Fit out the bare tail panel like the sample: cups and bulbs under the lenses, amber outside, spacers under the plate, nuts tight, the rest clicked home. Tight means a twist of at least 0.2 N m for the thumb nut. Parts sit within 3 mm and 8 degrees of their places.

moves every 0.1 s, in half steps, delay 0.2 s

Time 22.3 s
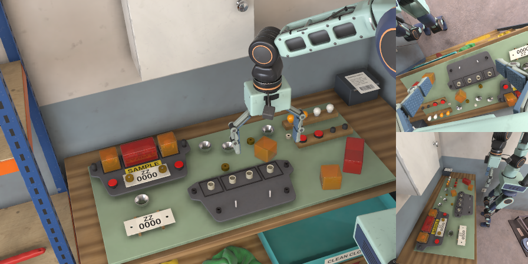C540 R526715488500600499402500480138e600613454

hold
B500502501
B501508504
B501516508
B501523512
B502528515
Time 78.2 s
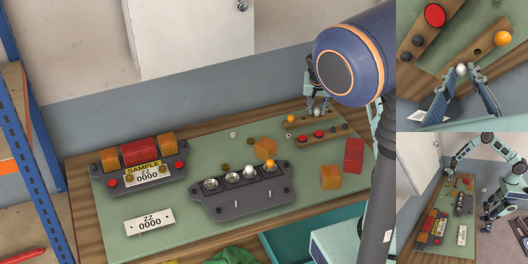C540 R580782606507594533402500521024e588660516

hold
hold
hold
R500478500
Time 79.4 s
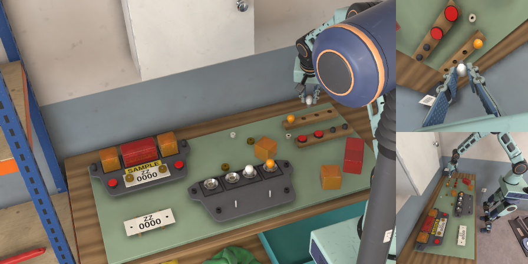C540 R567761592509594533404500527023e581641503

R421500423498508501500
R421500423500506500500
R421500423499506498500
R418500423497508500500
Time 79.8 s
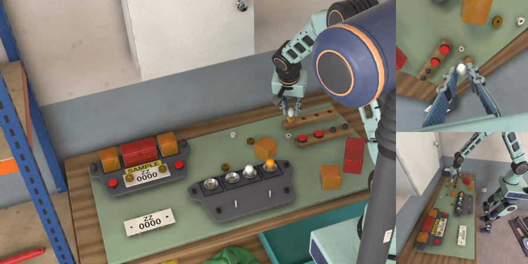C540 R549760575511594533405500532023e568635493

R418502423498508501500
R419502422500506500500
R421500423500506500500
R421500423498508501500
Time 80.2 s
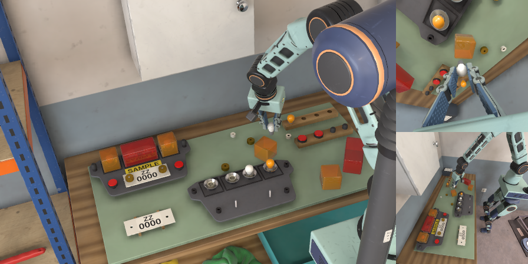C540 R532760558513594532407500537023e557632484

R419502422498508501500e464498468
R421508423500506500500e462504472
R422516425500506500500
R431530435498506501500
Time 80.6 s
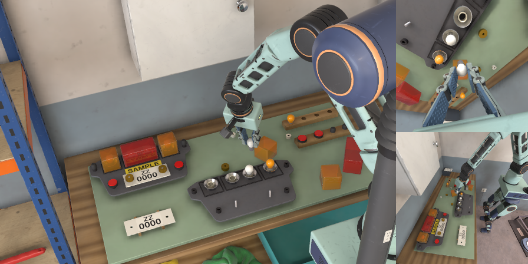C540 R515761541515594531410500543023e548632476

R447544451498506501500
R471544472
R488534489
R497520497
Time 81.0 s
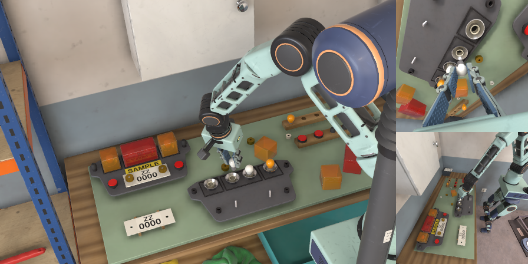C540 R503770530516594530411500546023e538637473

R500508500
hold
hold
hold
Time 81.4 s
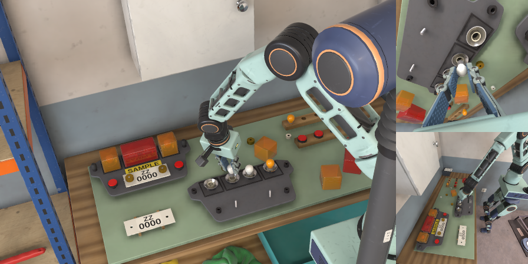C540 R503772529516594530411500546023e537639473

R500506500503500500500
R502512499507500502500
R502518499
R500520500
R498524501
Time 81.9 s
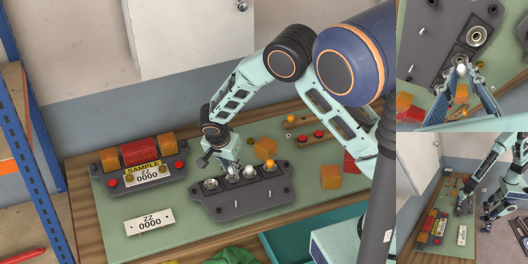C540 R503774529515593533411498546023e535639472

R500524500
R500524500
R500526500
R500528500
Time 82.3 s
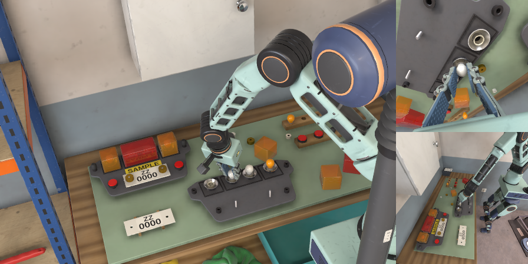C540 R503778529515593534411497546023e532642472

hold
hold
R498512501
R500498500
R500496500
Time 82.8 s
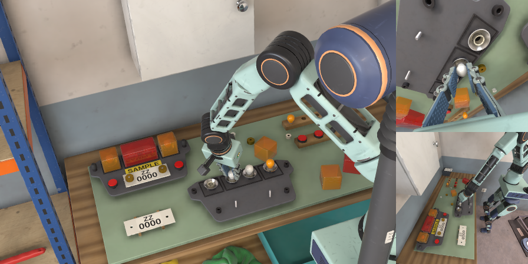C540 R503778529515593534411497546023e532642472

hold
hold
R497496500500500497514
hold
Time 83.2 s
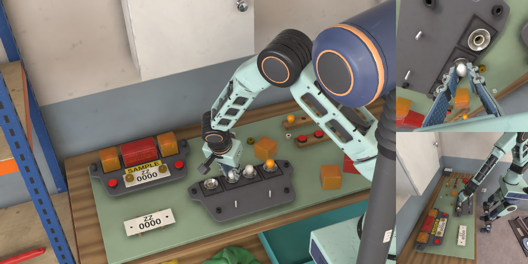C540 R504778529514593533411497546023e533641472

hold
hold
R503500500500500500500
hold
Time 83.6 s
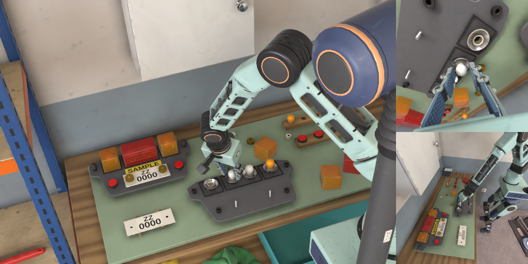C540 R503777529515593533411498546037e533641472

R500500500
hold
hold
hold
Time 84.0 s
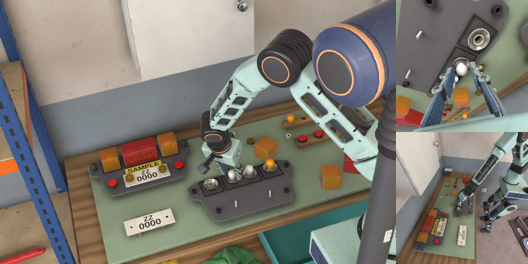C540 R503777529515593533411497546037e533641472

R500478500
R503456503
R516448518500498500500
R531452536499496498500
